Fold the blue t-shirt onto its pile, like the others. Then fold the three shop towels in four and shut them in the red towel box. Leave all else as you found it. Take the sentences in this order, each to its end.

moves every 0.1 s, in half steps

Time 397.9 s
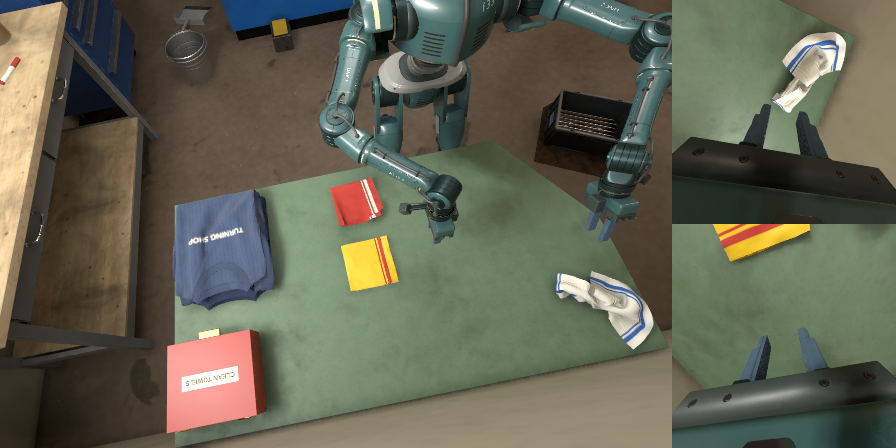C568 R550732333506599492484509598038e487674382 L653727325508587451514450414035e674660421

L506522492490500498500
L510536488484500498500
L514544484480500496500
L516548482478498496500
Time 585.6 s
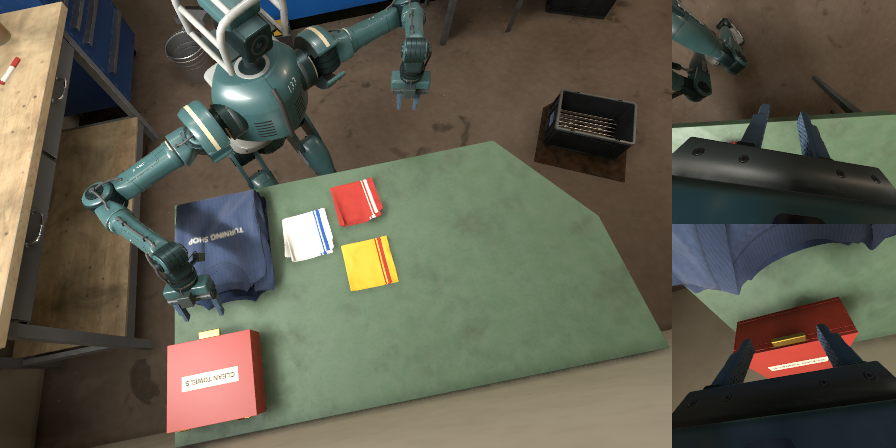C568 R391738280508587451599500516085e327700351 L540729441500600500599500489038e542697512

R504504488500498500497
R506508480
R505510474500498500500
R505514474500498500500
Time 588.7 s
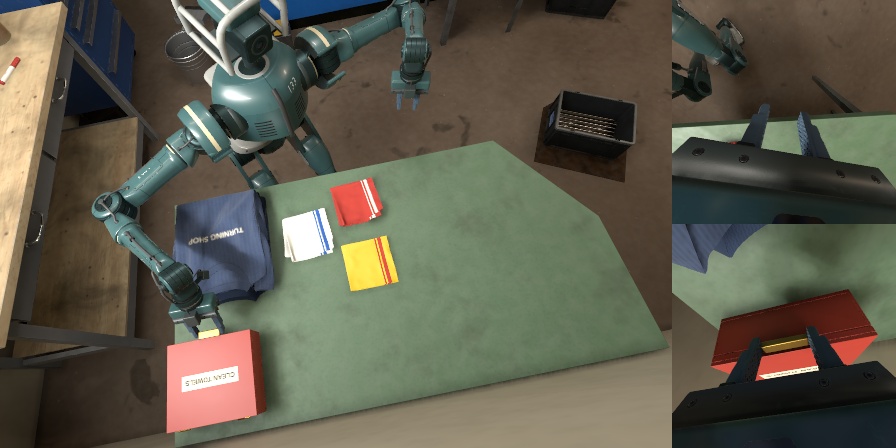C568 R393745269509587451598500518060e332704346 L540729441500600500599500489038e542697512

R500482498496500498500
R500476498494500498500
R500480498
R500486498496502498500
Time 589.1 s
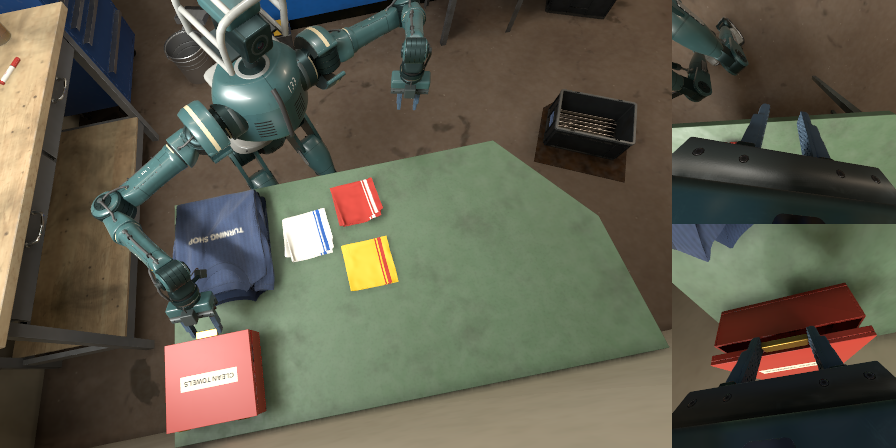C568 R393741269510586449598500519060e332704346 L540729441500600500599500489038e542697512

hold
hold
hold
R500486498496502498507
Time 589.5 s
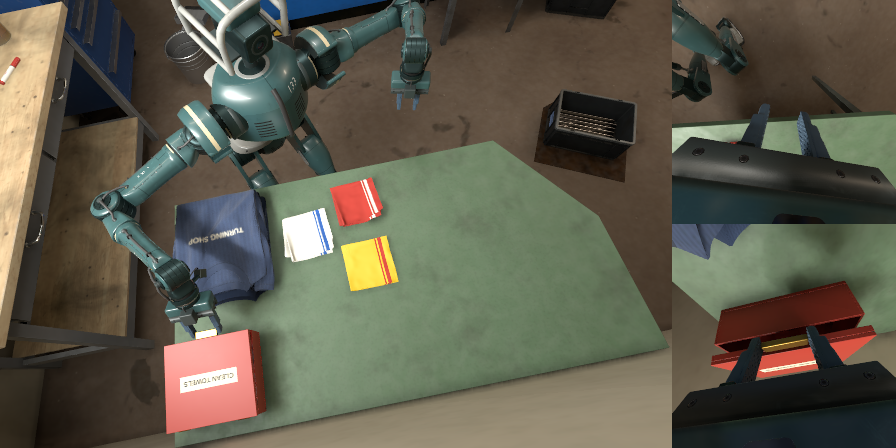C568 R393740269510585448598500519060e331703346 L540729441500600500599500489038e542697512

R502472494494502498500
R502456490490502498500
R502446486488502496500
R504442482486502496500
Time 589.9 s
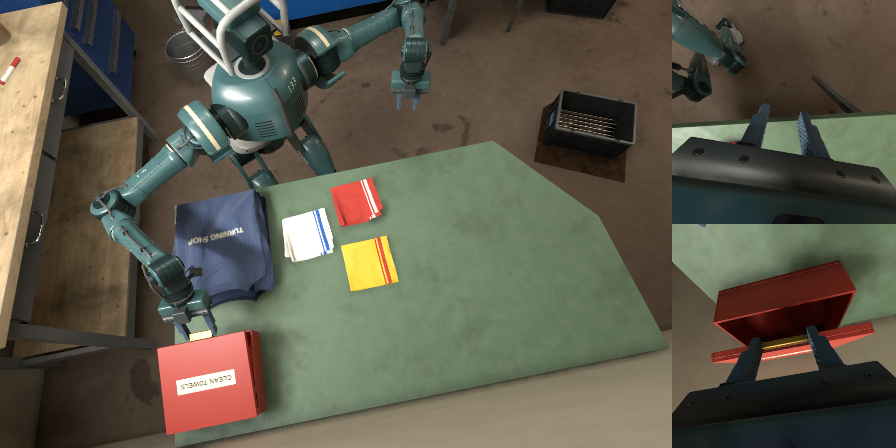C568 R394732267511581443598500519060e331703346 L540729441500600500599500489038e542697512

R504442478486502496500
R505442474486502496500
R505444472486502496500
R505448468486502498500
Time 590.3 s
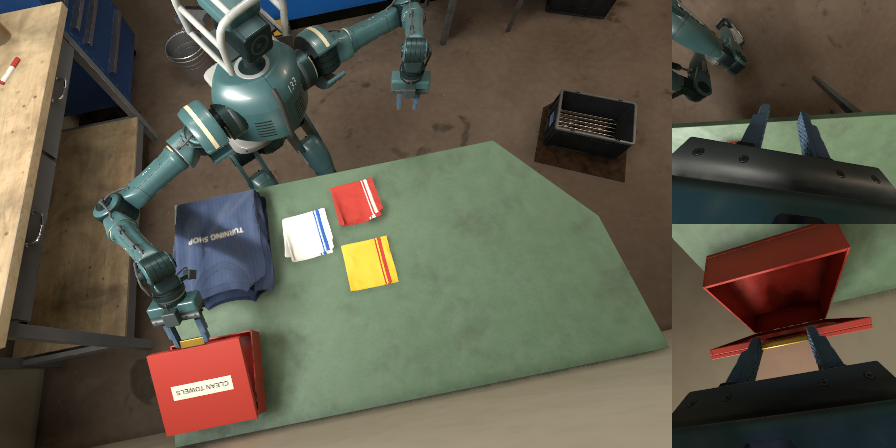C568 R395718261513574434598500519060e334703344 L540729441500600500599500489038e542697512

R505448464486502498500
R507450462486502496500
R507454458486502496500e524496479
R507458456486502498500
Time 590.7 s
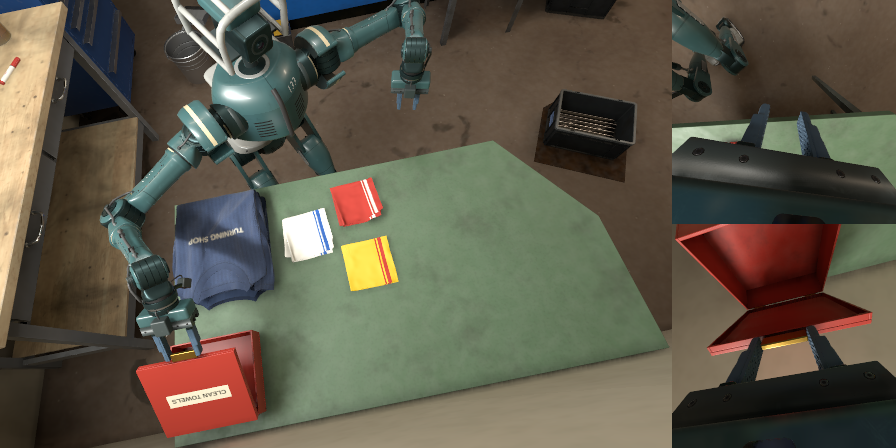C568 R397706252514567427598500519060e339704339 L540729441500600500599500489038e542697512

R507464456486502498500
R507474462488502498500
R503484472492502498500
R502494484
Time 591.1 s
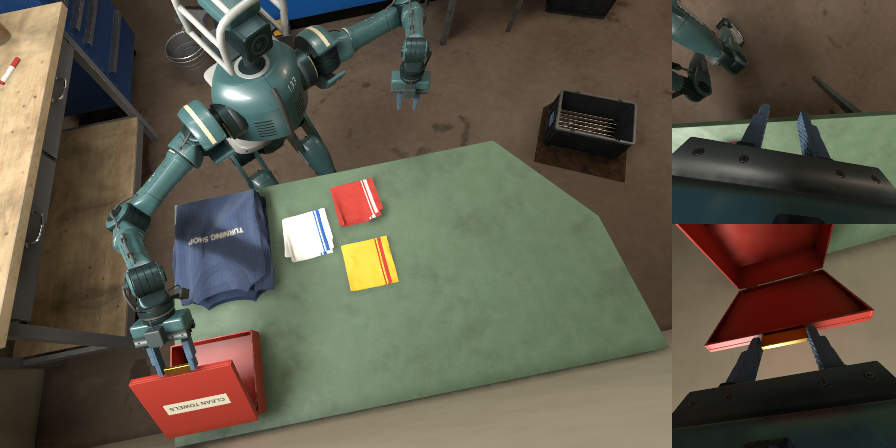C568 R398700245515561422598500519060e344704336 L540729441500600500599500489038e542697512

hold
hold
hold
R500500490498502500500
R502494482496502498500
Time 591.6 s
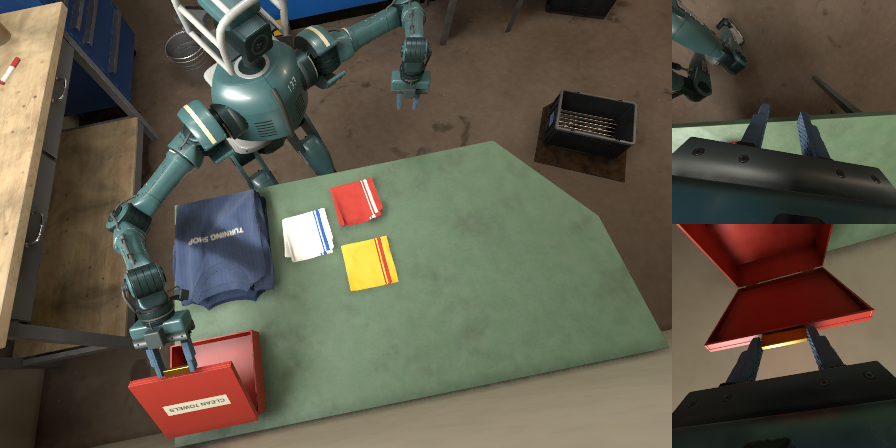C568 R398700244515560422598500519060e345704335 L540729441500600500599500489038e542697512

R503488472494502498500
R505482464492502498500
R507482460490502498500
R507484458490502498500
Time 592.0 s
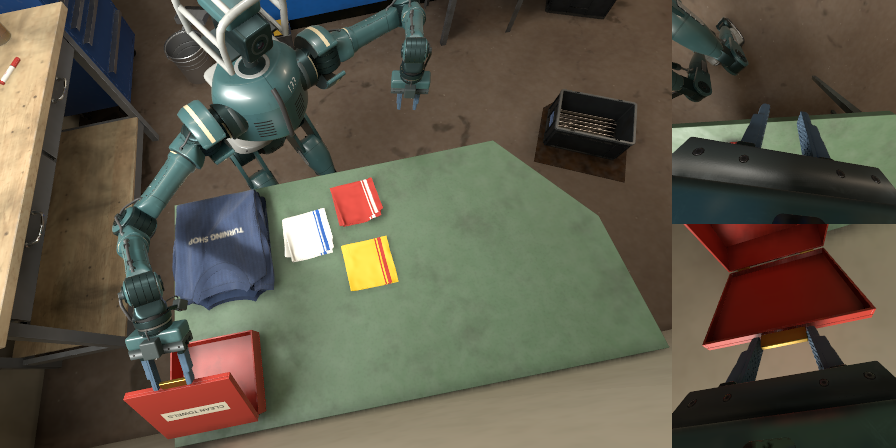C568 R399695238516556418598500519060e350704333 L540729441500600500599500489038e542697512

R507488456490502498500
R507490456490502498500
R507494456492502498500
R507496454492502498500
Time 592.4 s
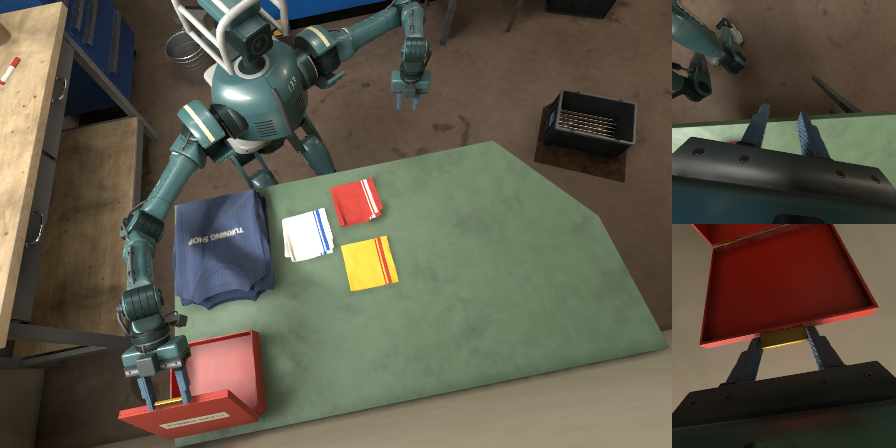C568 R401691228517549414598500519060e357703330 L540729441500600500599500489038e542697512

R507502454490502498500
R507506454492502498500
R507508454492502500500
R507512454492502500500
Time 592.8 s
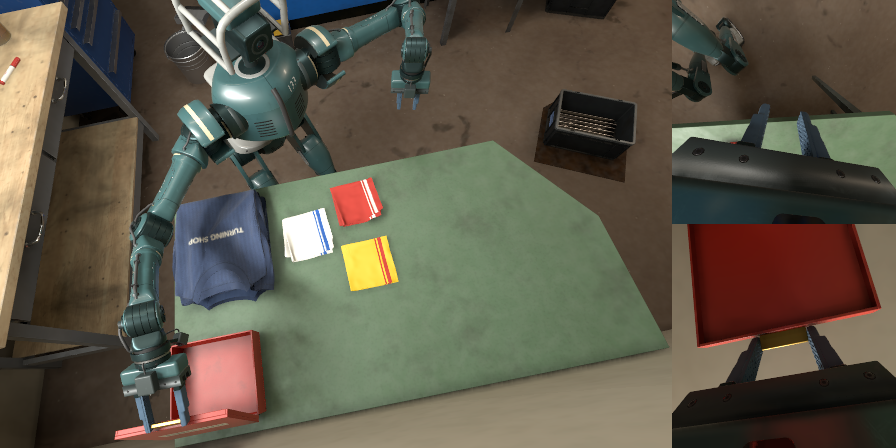C568 R403689219517542411598500519060e364702327 L540729441500600499599500489038e542697512

R505514462496502500500
R503514474498502500500
R502514486
hold
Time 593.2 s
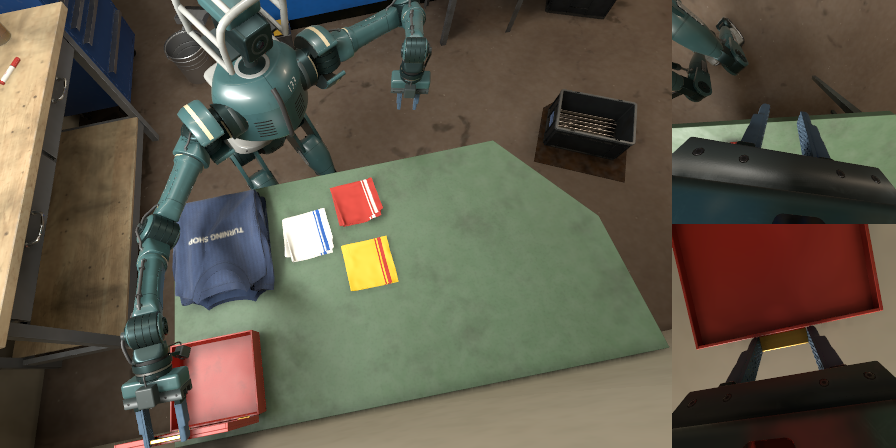C568 R404689213517538409598500519060e369701326 L540729441500600499599500489038e542697512

hold
hold
R500506494
R500498494
hold
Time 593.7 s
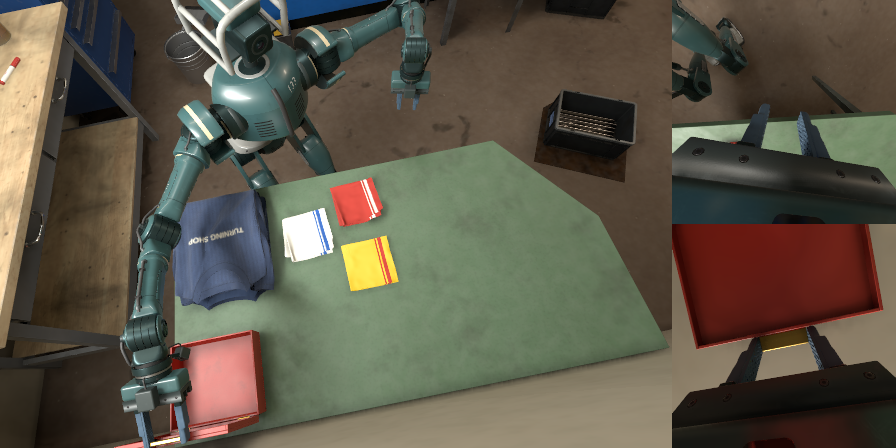C568 R404689212517539409598500519060e370701326 L540729441500600500599500489038e542697512

R500496500
hold
hold
R500496496
R502498492
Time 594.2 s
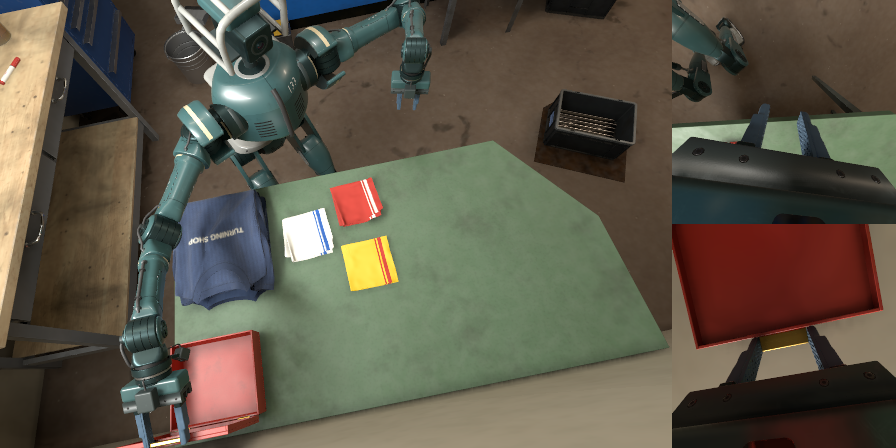C568 R404689212517539410598500519060e371700325 L540729441500600500599500489038e542697512

R502498486
R504498482
R504500478498502500500
R504500480496502500500
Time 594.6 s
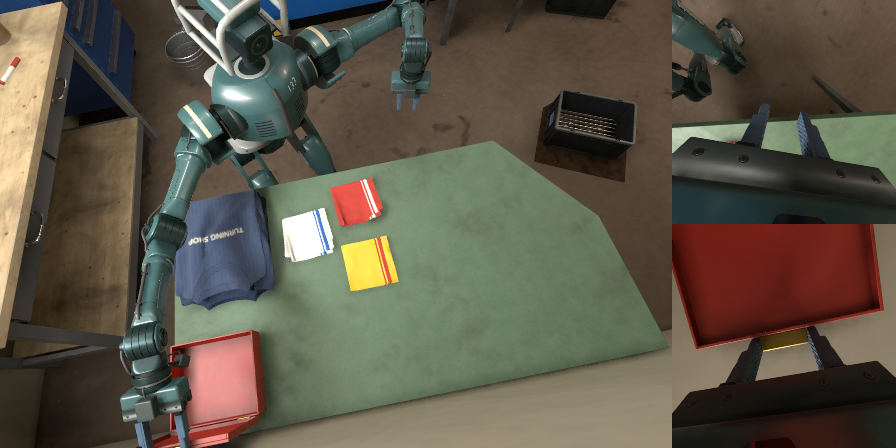C568 R405689208517539409598500519060e377697325 L540729441500600500599500489038e542697512

R504500484
R504500490
R502500494
hold
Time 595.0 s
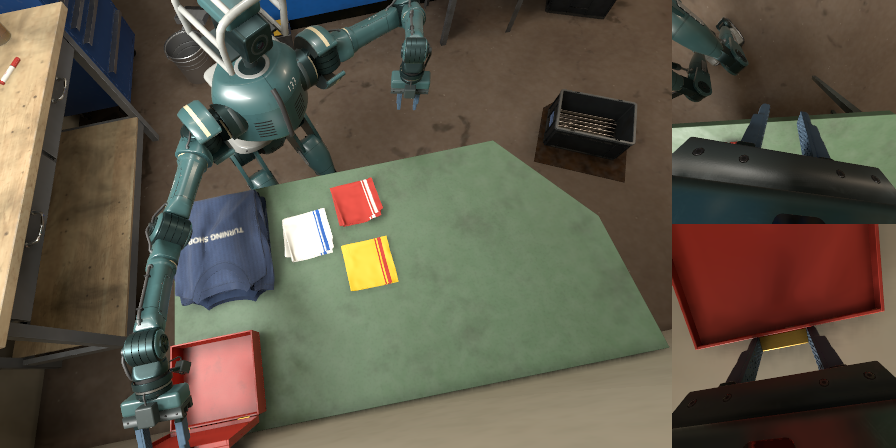C568 R405689206517538409598500518060e381695324 L540729441500600500599500489038e542697512

hold
hold
hold
R500500500500502500490
hold
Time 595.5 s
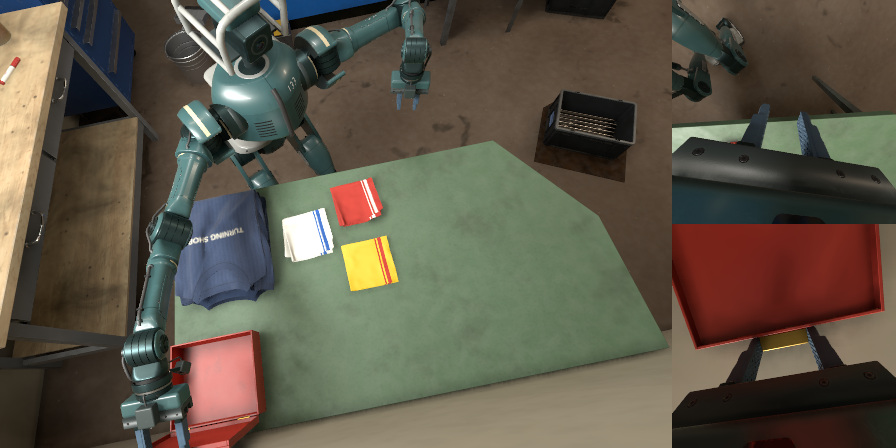C568 R405689206517538409598500518060e381695324 L540729441500600500599500489038e542697512

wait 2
R502500500500502500507
hold
R502500500500500500520
hold
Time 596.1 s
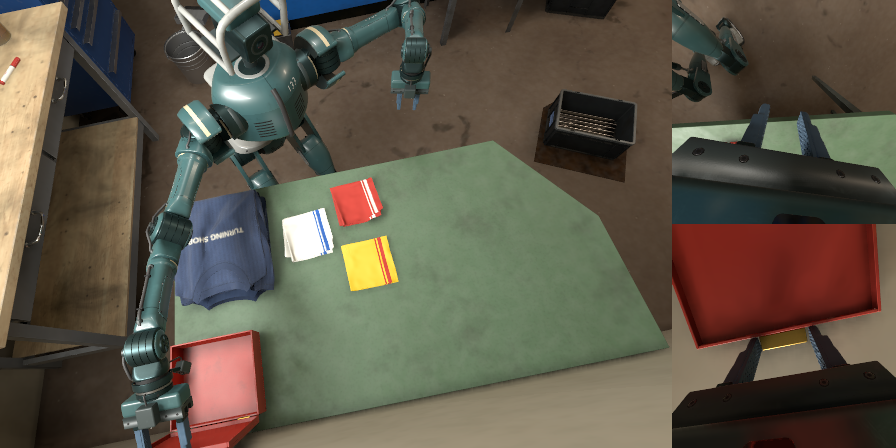C568 R406689206518538409598500519069e381695324 L540729441500600500599500489038e542697512

hold
hold
R498500500
R498498504
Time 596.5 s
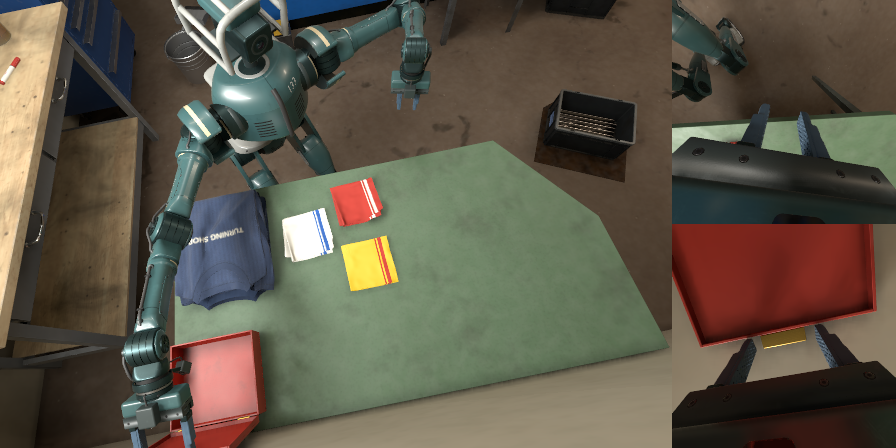C568 R405689206517538409598500519080e381695324 L540729441500600500599500489038e542697512

R496496512502500500500
R494494520
R493490528502500500500
R493490534
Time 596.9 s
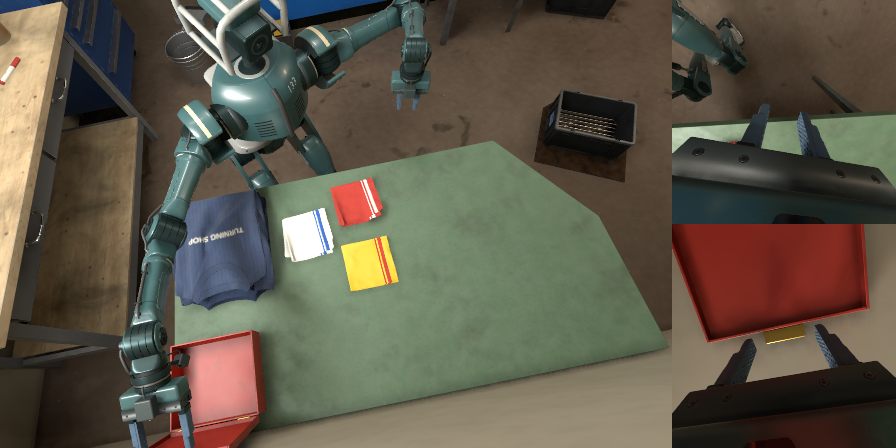C568 R405688209517539409598500519080e375698325 L540729441500600500599500489038e542697512

R493488538502500500500e452510507
R493490532
R495492524502500502500
R498498512
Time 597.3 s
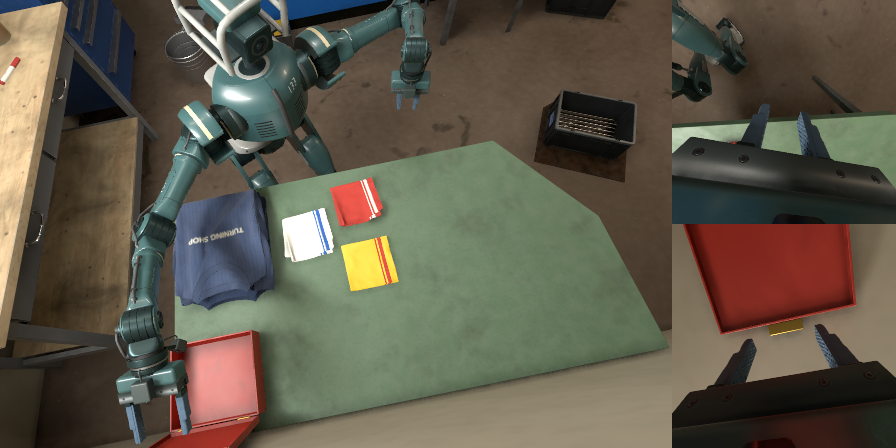C568 R403686217517540410598500518080e366700326 L540729441500600500599500489038e542698512

hold
hold
hold
hold
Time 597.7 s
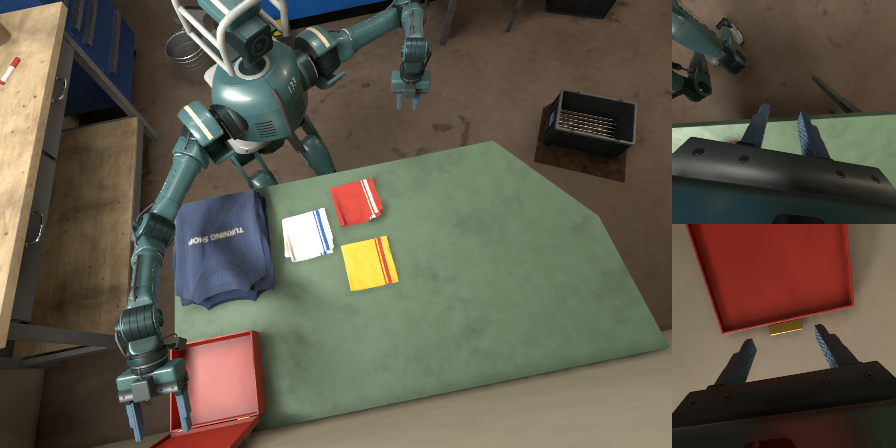C568 R403686217517541410598501518080e366700327 L540729441500600500599500489038e542698512

hold
R500498500
hold
hold
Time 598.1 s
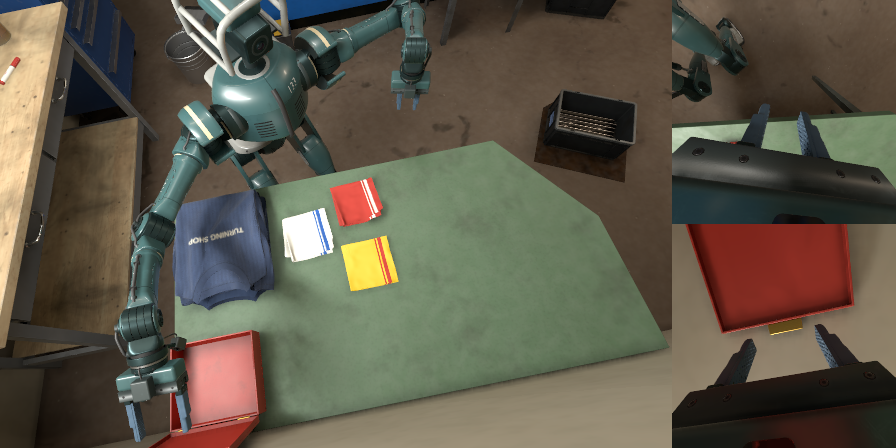C568 R403686217517541410598500519080e366700327 L540729441500600500599500489038e542698512

hold
hold
R502500502502500500497
R500504514508500500500
R501508530514500502493
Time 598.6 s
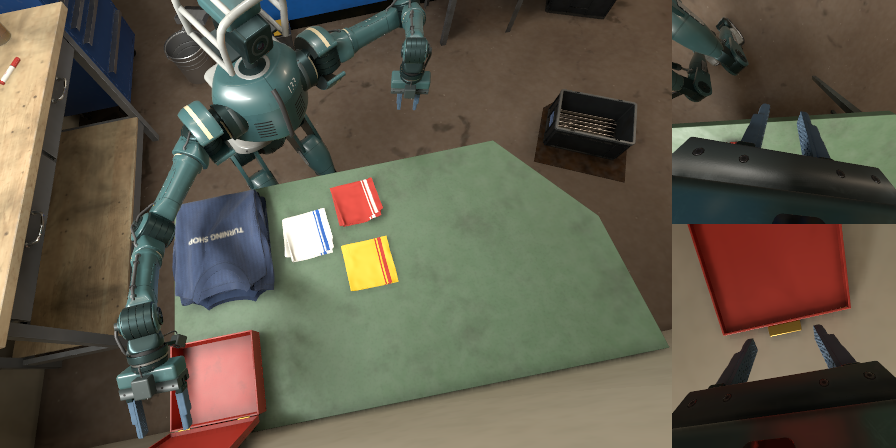C568 R403686220517544412598500519072e366700327 L540729441500600500599500489038e542698512

R499516550524500505500
R501524564532498507494
R504530570536498505500
R504534570538498505494
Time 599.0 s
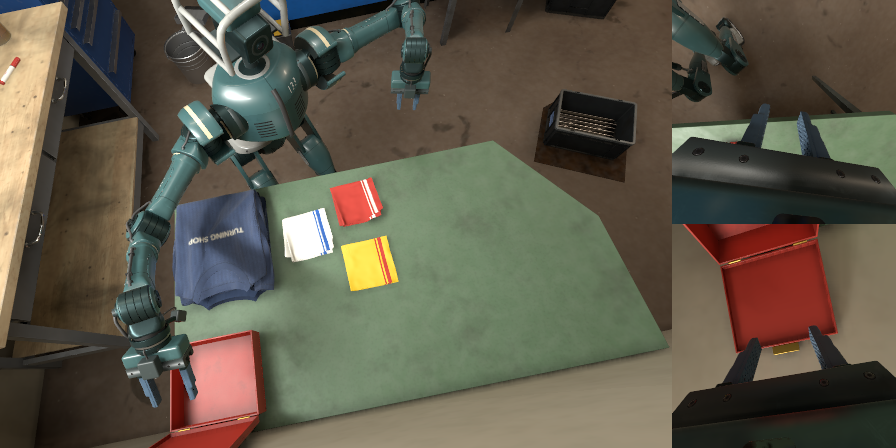C568 R404692234515565425598500520061e363699328 L540729441500600500599500489038e542698512

R505536566538496507500
R505538564538496509496
R507542562538494509500
R509546560536492509497
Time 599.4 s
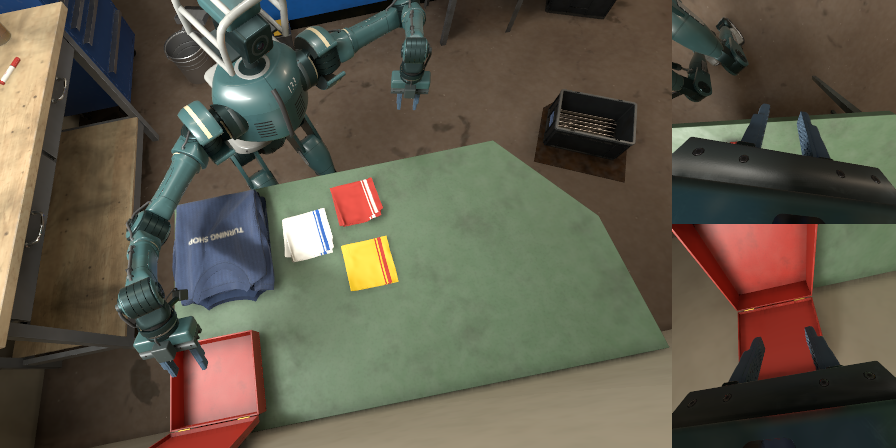C568 R405699246513582444597500523055e363698327 L540729441500600500599500489038e542698512

R509550556536492509500
R507550552536492509500
R507542540528494507500e504500500
R505528526518496504500
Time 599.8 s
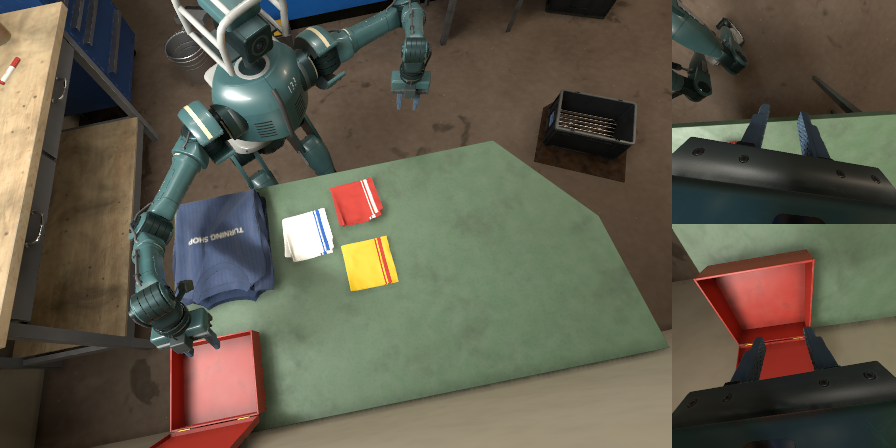C568 R406710258509594468596501529052e364699327 L540729441500600500599500489038e542697512

R502514514510498502500
R500506504504500500497
R500500500500500500497
hold
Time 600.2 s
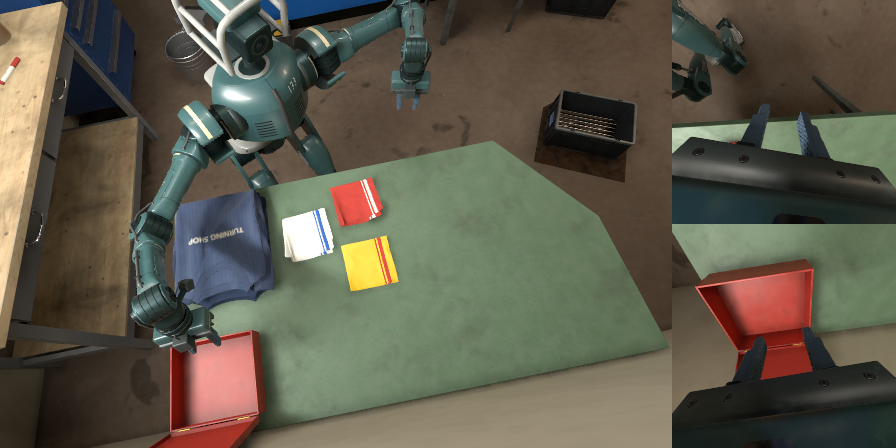C568 R406712259509595471596500529049e365699327 L540729441500600500599500489038e542697512

hold
hold
R514500514502494500500
R531500533502486502500
R549500555504478504500
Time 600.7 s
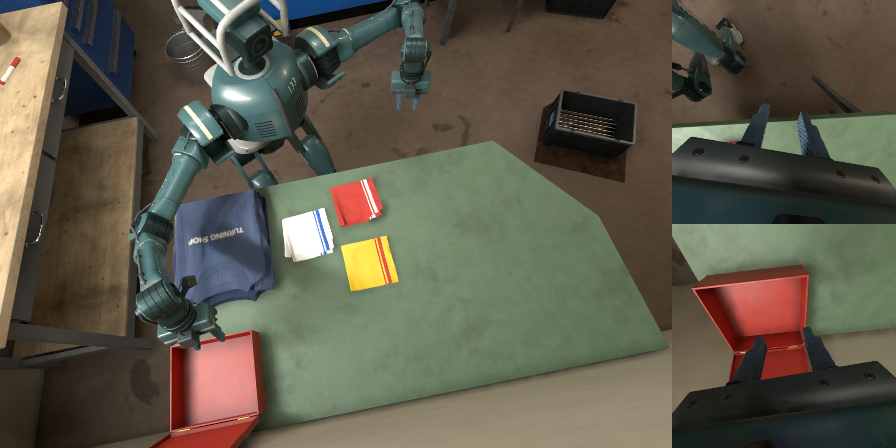C568 R410712262510595472594500534049e364700327 L540729441500600500599500489038e542697512

R562500571506472504500e498502502
R568502579506468504500e500492500
R568502581506468504500e502486500
R568502581508468504500e506478500
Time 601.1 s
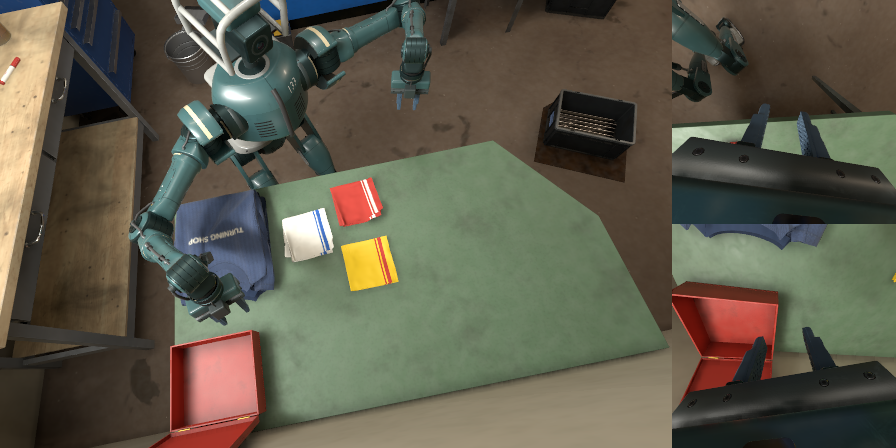C568 R424712279512597478584502555049e365699327 L540729441500600500599500489038e542697512

R566502581508468504500e508474500
R564504583506468504500e514474498
R564504583506468504500e524480495
R562504581508468504500e528482495
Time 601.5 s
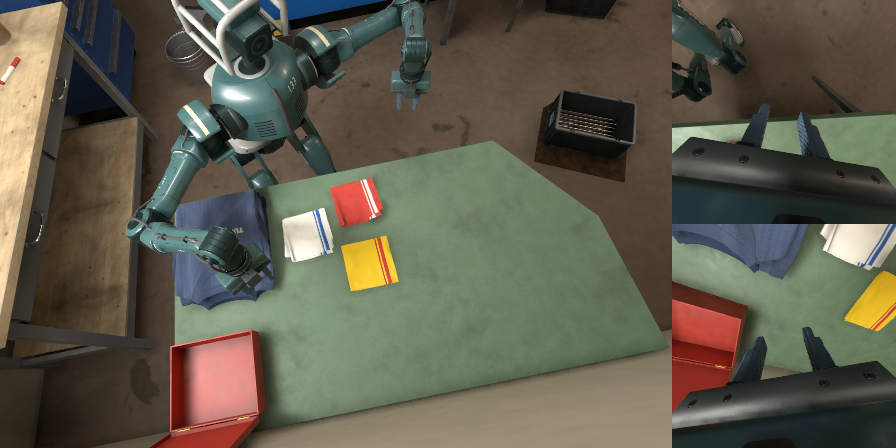C568 R438713297513598486568502573049e368694326 L540729441500600500599500489038e542697512

R560504581508468504500e534482495
R558504583506470504500e532480497
R556506583504472504500e538480497
R556508581502474504500e542484497
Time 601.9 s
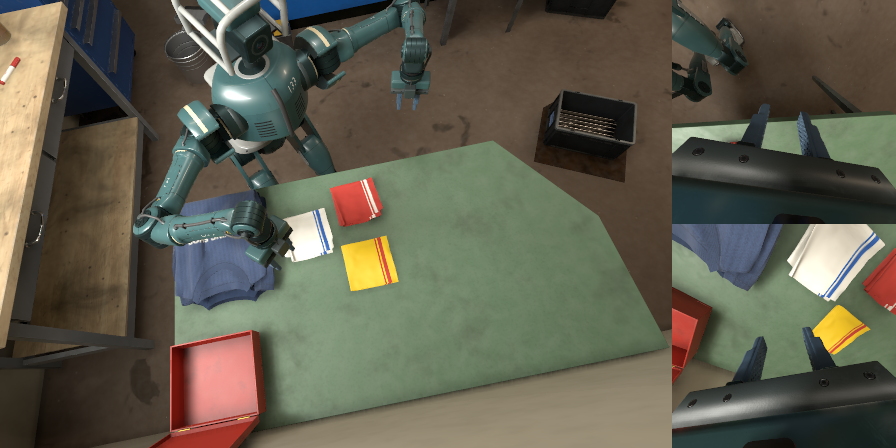C568 R449714313512599492552501586049e375690326 L540729441500600500599500489038e542697512

R554514581502476504500e548492497
R554518583502478504500e554496499
R552520583502478504500
R552522583502476504500
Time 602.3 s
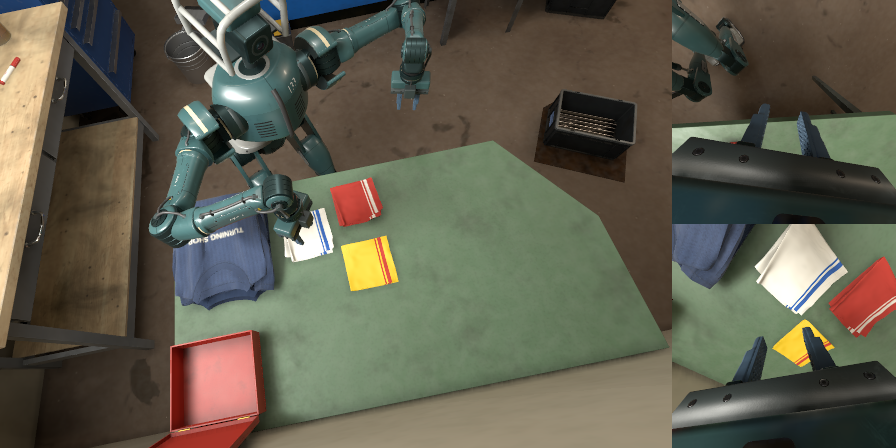C568 R462718333509600495533502594049e387688325 L540729441500600500599500489038e542698512

R550526583502476504500
R550530583502478504500
R550534583502478504500
R548536583502476504500e568504514
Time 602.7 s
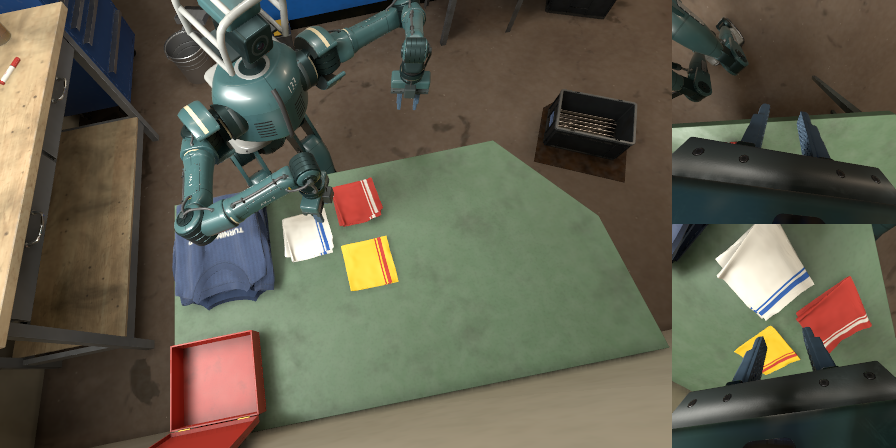C568 R473725351506600498516501599049e402690327 L540729441500600500599500489038e542698512

R546538585502476504500
R544540585502478504500
R544542585500478504500
R544542585500478502500
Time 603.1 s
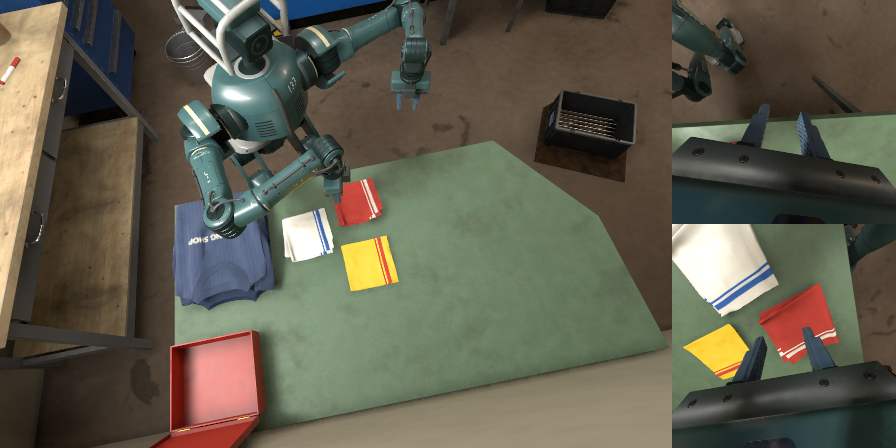C568 R482732367502600499500501600049e418692332 L540729441500600500599500489038e542697512

R540542581502478502500
R529536563502482502500
R521524544500488502500
R511510524
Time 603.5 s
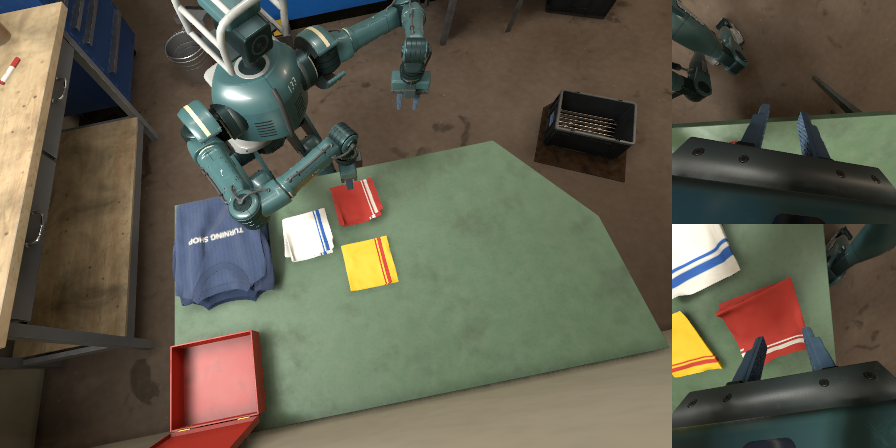C568 R489741383500600500486500599049e430696339 L540729441500600500599500489038e542697512

hold
R500500498502500500500
R500500498
hold
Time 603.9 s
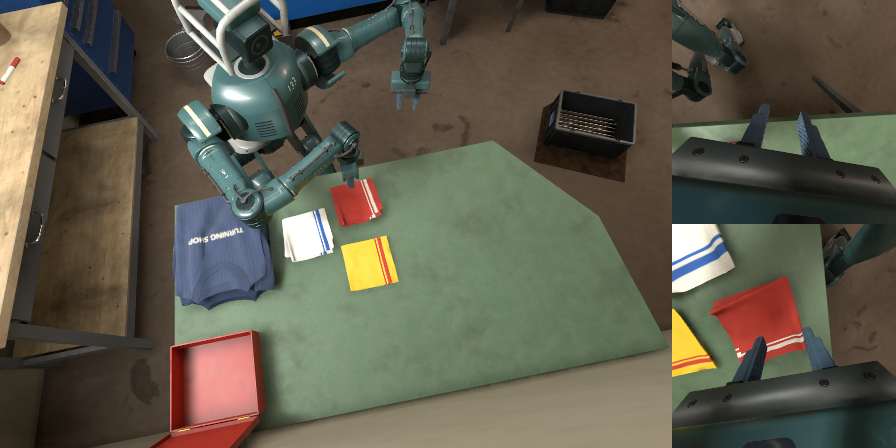C568 R490741385500600500484500599049e431696339 L540729441500600500599500489038e542697512

R500502500
R502514502498498500500
R504526506496498498500
R506542510492496498500e508508506
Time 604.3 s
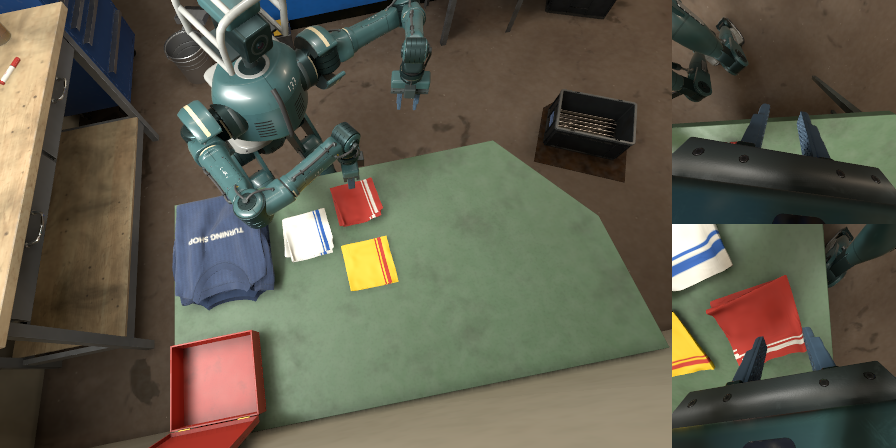C568 R491745385500600499483501599049e432697339 L540729441500600500599500489038e542697512

R508552510490494498500
R508548508492494498500
R506540504492496498500
R502534502
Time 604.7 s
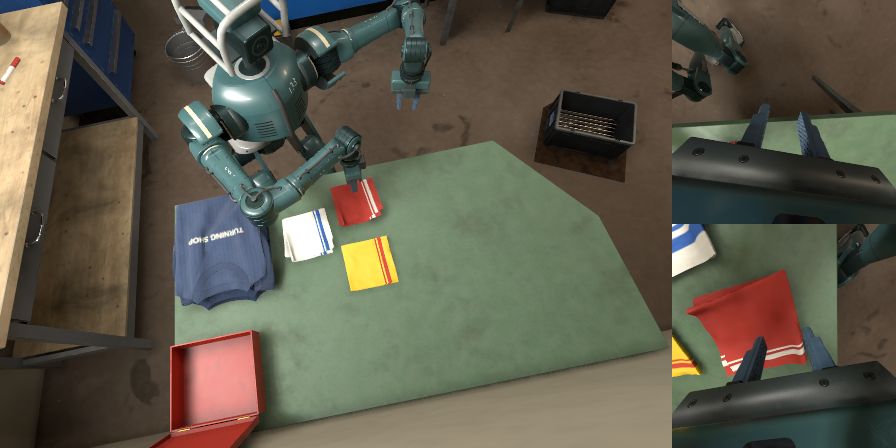C568 R492755387502600492480508598049e435700342 L540729441500600500599500489038e542698512

R500530502
R500526500
R500524500
R500520500
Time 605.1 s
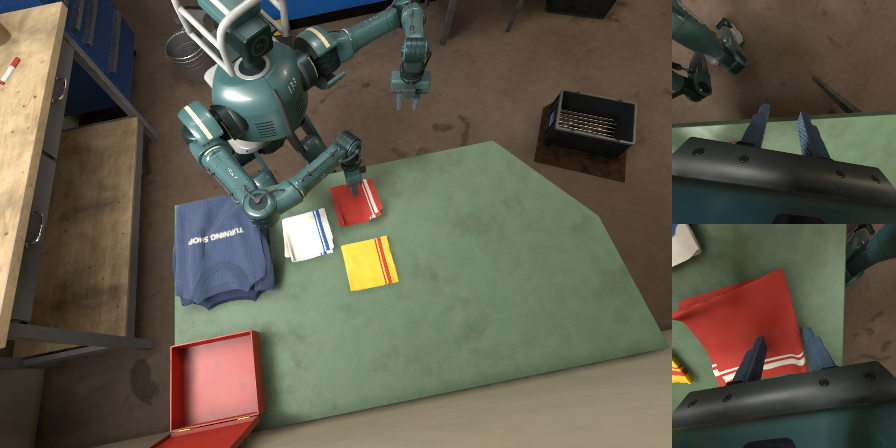C568 R492761387502600492479509597049e435703342 L540729441500600500599500489038e542698512

R500514500
R500508498
hold
R500500500
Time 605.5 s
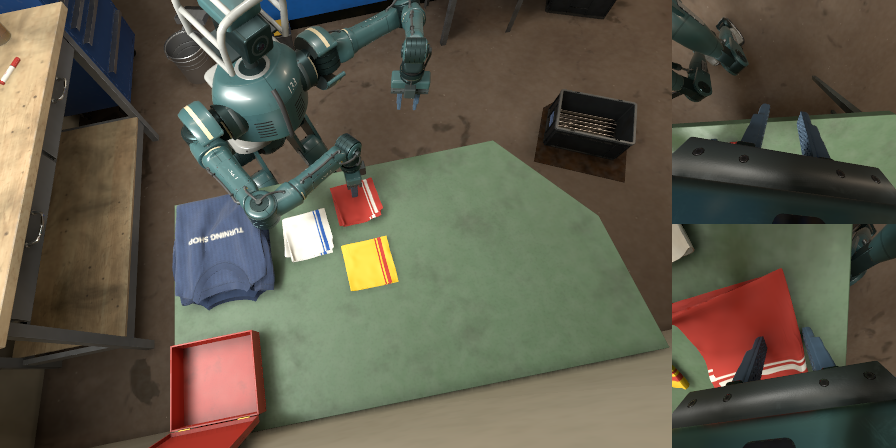C568 R492763387502600492480509598049e435705342 L540729441500600500599500489038e542698512

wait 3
R500502500
R500504500
R500504500
hold
hold
R500504500
hold
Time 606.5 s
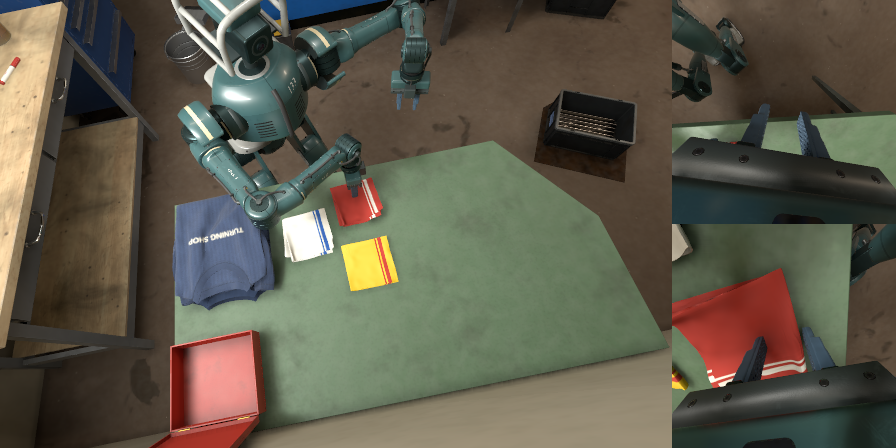C568 R492763387502600492479508598049e435705342 L540729441500600500599500489038e542698512

hold
R502506496500500500492
R502506494500500500485
R502504490498500500500
R502504488498500500490
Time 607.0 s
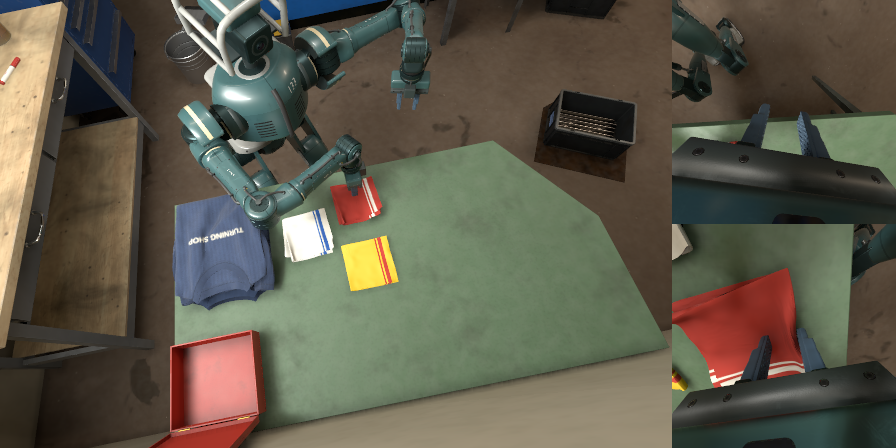C568 R492763387502600492479508598035e435705342 L540729441500600500599500489038e542698512

R502504490498500500490
R502504492498500500490
R502504494
R500504494500500500490
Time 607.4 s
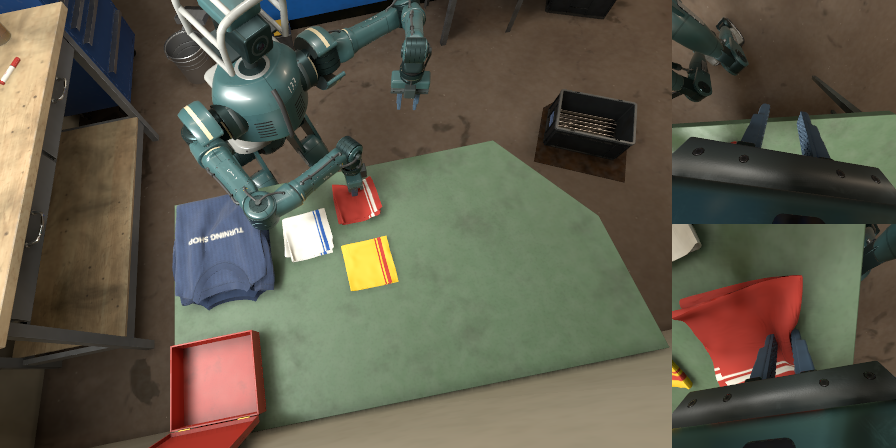C568 R493763385502600491479509597020e434705341 L540729441500600500599500489038e542698512

R500504492502500500490
R502504494502500500494
R502504492500500500494
R502504490500500500495
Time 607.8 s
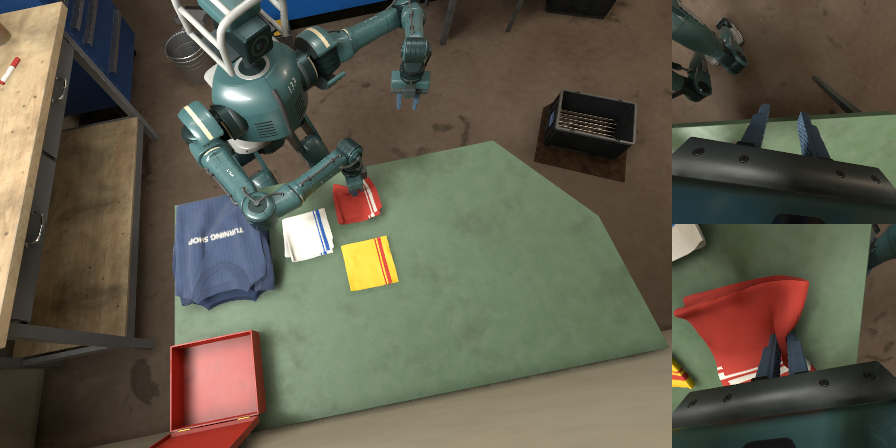C568 R493763383502600491479509597010e434705341 L540729441500600500599500489038e542698512

R500504492500500500495
R500504496500500500495
hold
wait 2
R500500498
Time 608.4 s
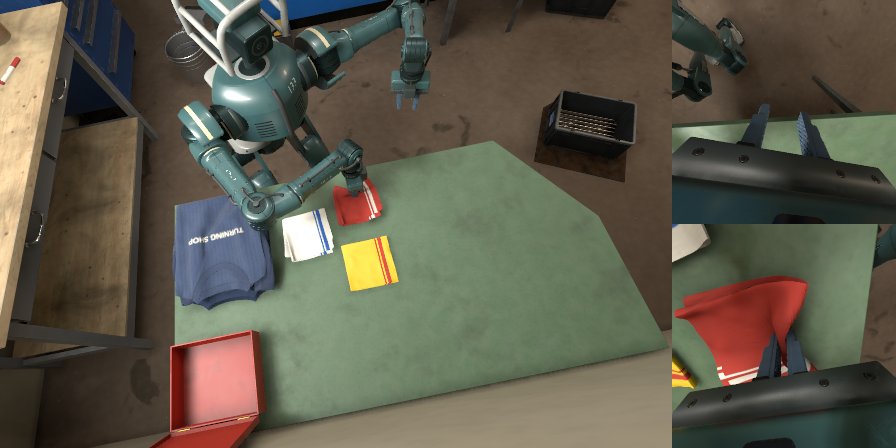C568 R493763382502600491479509597009e433705340 L540729441500600500599500489038e542698512

R500492496
R500482494
R502474494
R502472492
